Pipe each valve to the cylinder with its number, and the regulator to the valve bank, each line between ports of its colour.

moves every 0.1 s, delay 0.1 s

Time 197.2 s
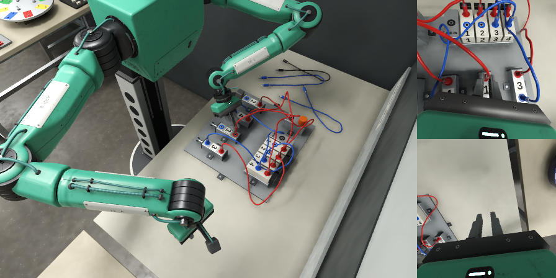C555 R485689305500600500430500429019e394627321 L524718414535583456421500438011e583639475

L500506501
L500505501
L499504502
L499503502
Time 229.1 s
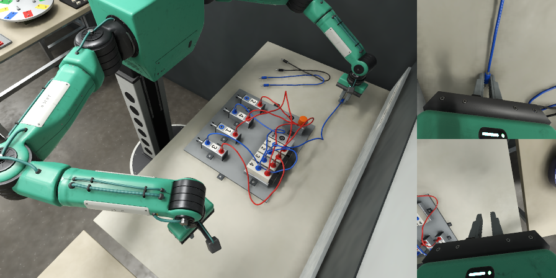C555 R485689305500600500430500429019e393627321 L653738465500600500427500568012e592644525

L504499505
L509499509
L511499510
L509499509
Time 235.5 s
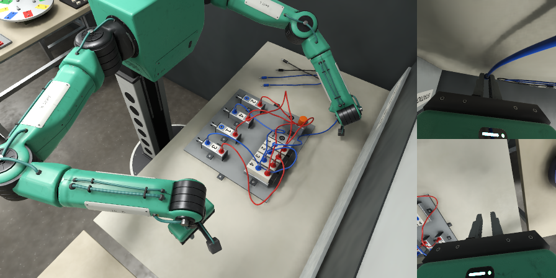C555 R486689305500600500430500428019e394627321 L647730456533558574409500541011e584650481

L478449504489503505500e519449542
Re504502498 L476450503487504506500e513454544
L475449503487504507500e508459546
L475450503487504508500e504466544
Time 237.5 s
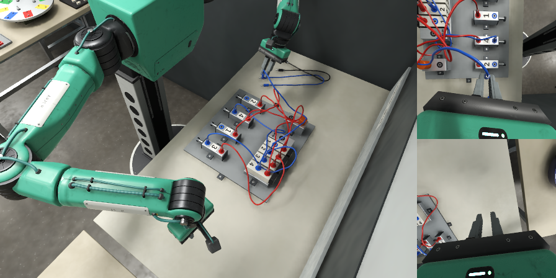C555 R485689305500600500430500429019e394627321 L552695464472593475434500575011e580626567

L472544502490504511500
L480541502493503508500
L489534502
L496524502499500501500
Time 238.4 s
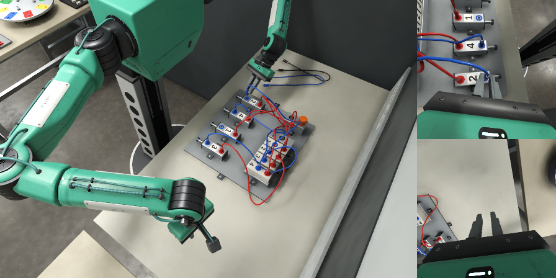C555 R485689305500600500430500429019e394627321 L541718464456583466438500578011e579636569

hold
L499503500
L499507499
L499507500
L500505501
L500503501
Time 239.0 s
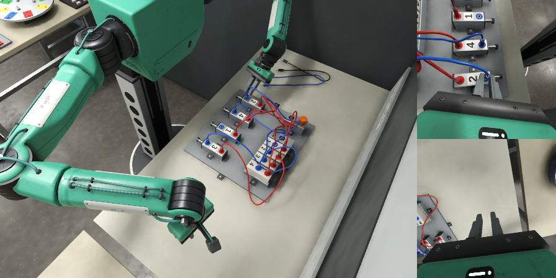C555 R485689305500600500430500429019e394627321 L541720464456583466438500578011e580637567

L499503501
L499503501
L500502501
hold
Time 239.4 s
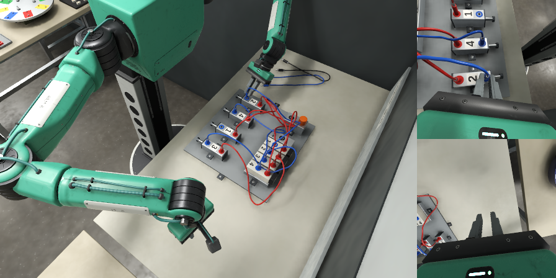C555 R485689305500600500430500429019e394627321 L541722464456583466438500578011e580638567

hold
L499504501
L499508501
L499510501e504501492
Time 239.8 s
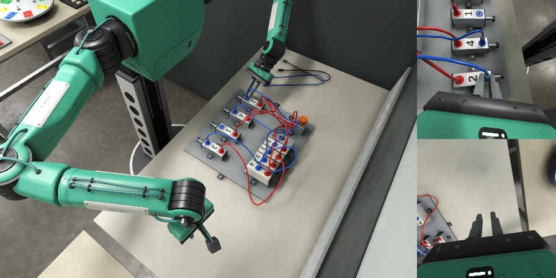C555 R485689305500600500430500429019e394627321 L541722464456583465438500578011e580638567

L499511501
L499514501502501498500
L499514501504501496500
L499513501500500500500
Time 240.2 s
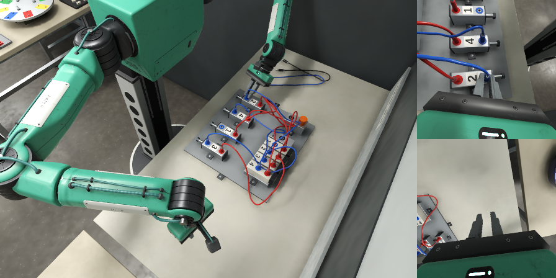C555 R485689305500600500430500429019e394627321 L541725464456583465438500579012e581638565

L500513502497500505500
L500512502499500503500
L500512502503499497500
L500511501504499495500
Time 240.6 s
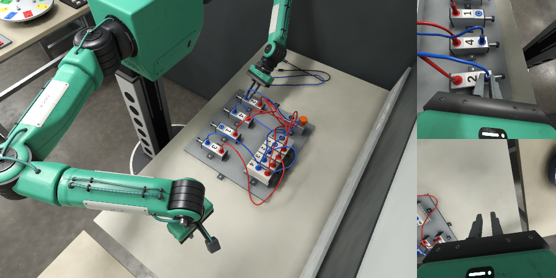C555 R485689305500600500430500429019e394627321 L541725464453580463439500579012e580639567

hold
hold
L499508501
L499504501
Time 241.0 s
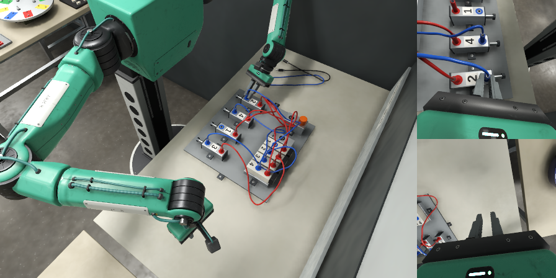C555 R485689305500600500430500429019e394627321 L541725464455582464438501579012e580639566

L499501501
L499498501
hold
hold
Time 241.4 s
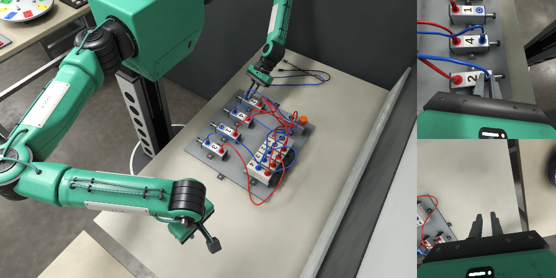C555 R485689305500600500430500429019e394627321 L541725464456583465438500578012e580639566

L500498501500500500510
L500498501500500500508
hold
hold
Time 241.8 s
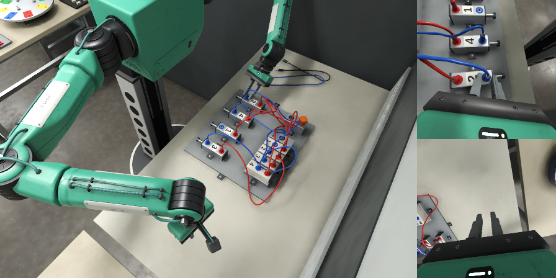C555 R485688305500600500430500429019e394627321 L541725464456583465438500578020e580639566

L499500501
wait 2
L504489505
L509477509
L512466511501500499500
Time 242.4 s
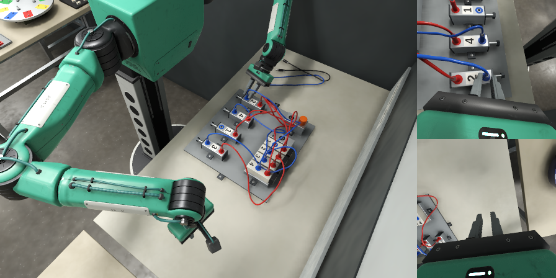C555 R485689305500600500430500429019e394627321 L542723465456583465438500578020e580638567

L512458510502501498500
L509450507504501496500e494481510
L504447504506500493500
L504453504511498487500
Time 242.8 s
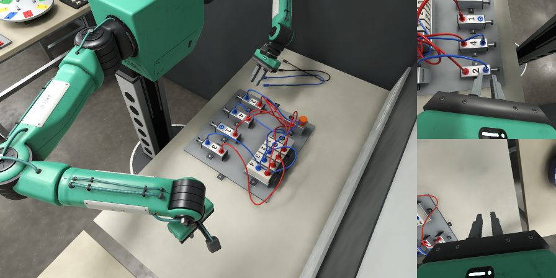C555 R485688306500600500430500429019e394627321 L547706469459586468438500579020e575631575

L507465506515495483500
L510480508517493481500
L511491510519492480500
L512497511520492481500e522485459
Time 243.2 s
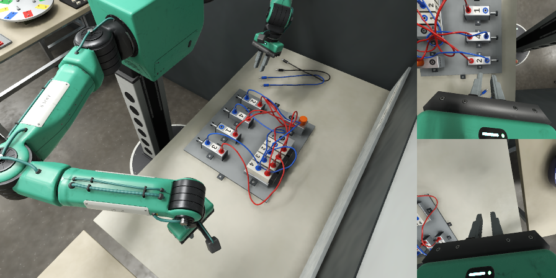C555 R485689305500600500430500429019e394627321 L549691470478596481434500575020e579625570

L513500512519491482500e519485456
L514502514519488483500
L515504516519485485503
L517506519518482488500
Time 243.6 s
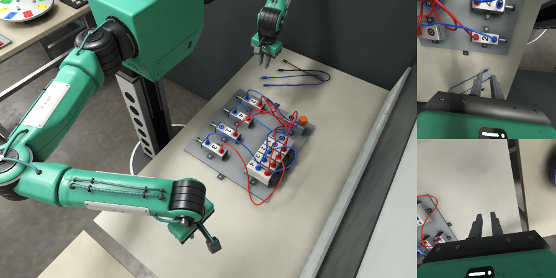C555 R485689305500600500430500429019e394628321 L556690476510599512423500563020e586619554

L520510521517480491504
L521513522515477493500
L521514522512475495500
L521515522511474497500
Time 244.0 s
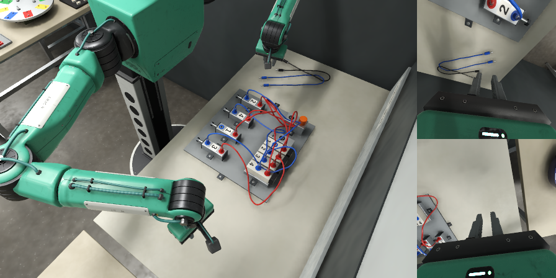C555 R485689305500600500430500429019e394628321 L565694484516590540407500538024e589620545

L521516522511474498504e500506502
L521516522511474499500
L520515521511475500500
L520515521511475501500
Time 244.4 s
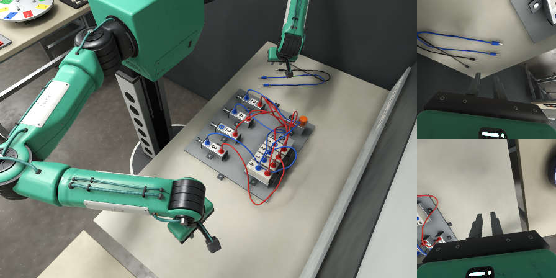C555 R485688305500600500430500429019e394627321 L574701493499582558400500499028e589623547

L520515520510474502504
L519515519510474503500
L518515518510475504500
L518515518508474505500e500509499
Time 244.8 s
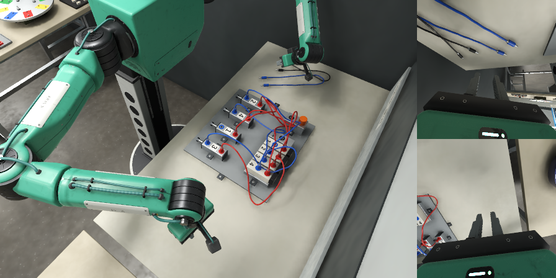C555 R485689305500600500430500429019e394627321 L583708501472571565408500461032e589628549

L519515518507473505500e500509499
L519514517506473504500
L519514516504473504503
L518512516502473503500
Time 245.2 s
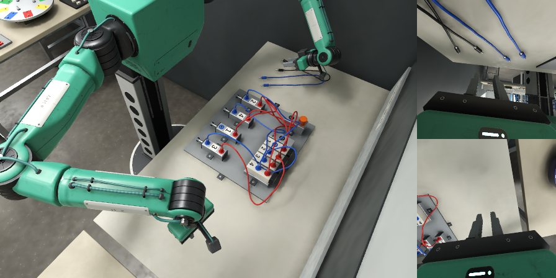C555 R485689305500600500430500429019e394627321 L591715508442561555431500428032e588632549

L518512516501473502500
L518512515501474501500
L516510513500476500500
L512508511500480499500e498506505
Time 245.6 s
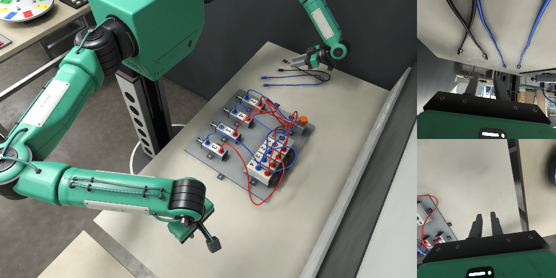C555 R485688306500600500430500429019e394627321 L600720514423557529465500406035e587637553

L509505508500486499500e499504502
L504502504500493500500e500503499
Le501501497
hold
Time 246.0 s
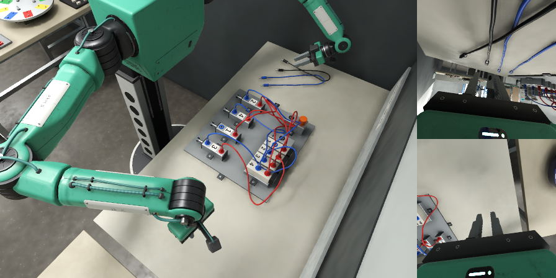C555 R485688306500600500430500429019e394627321 L604723518418557511487500401035e585639555

hold
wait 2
L499499500
L499499499
hold
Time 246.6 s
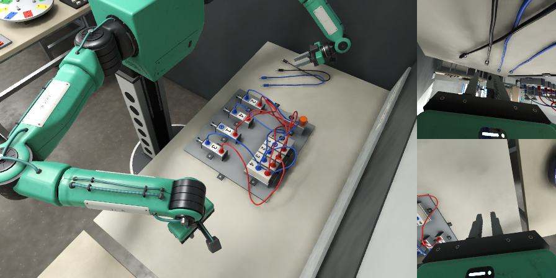C555 R485688306500600500430500429019e394627321 L604723517418557511486500401035e585639555

hold
hold
L490504502500499499497
L481509503
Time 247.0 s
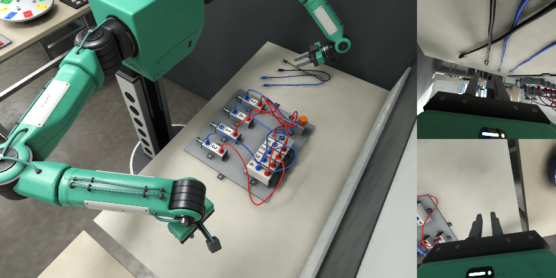C555 R485689305500600500430500429019e394627321 L604723517418557511487500401034e586639555

L474512505500499500500
L472514504500498500497
L476517504500498500500
L484517503
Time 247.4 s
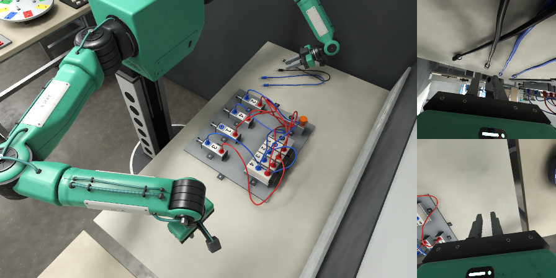C555 R485688306500600500430500429019e394627321 L593730519418557509489500401029e583639561

L492516502500499500500
L496513501
L499508500
hold
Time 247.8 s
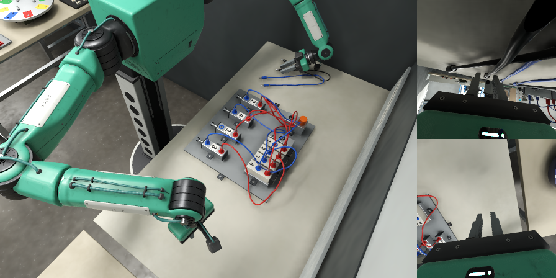C555 R485689305500600500430500429019e394627321 L590736519418557508490500401028e582642561

hold
hold
L499501500500500500472
hold
L499501501500500499500
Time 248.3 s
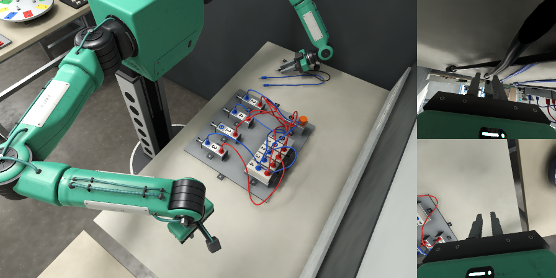C555 R485689305500600500430500429019e394627321 L590736519418556508490500401025e583643560

hold
hold
hold
L499489501e500492502
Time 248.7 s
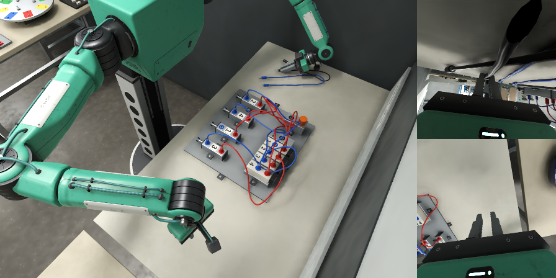C555 R485689305500600500430500429019e394627321 L590736519418557508490500400011e582643561

L499475499500502498500
L497462491499506495500
L495455484499510491500
L494451479498512488500
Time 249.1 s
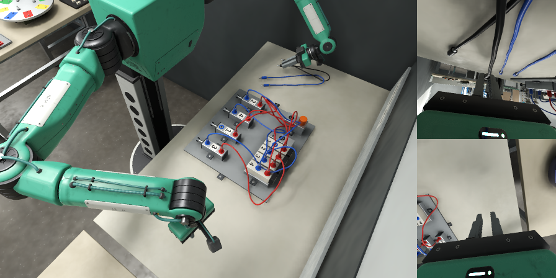C555 R486688306500600500430500429019e394627321 L590725517422561512484500401011e581637565

L494450476497513487500
L495450475496514487500e499481504
L495450474495515487500e500482499
L494453471494516487500e503485495
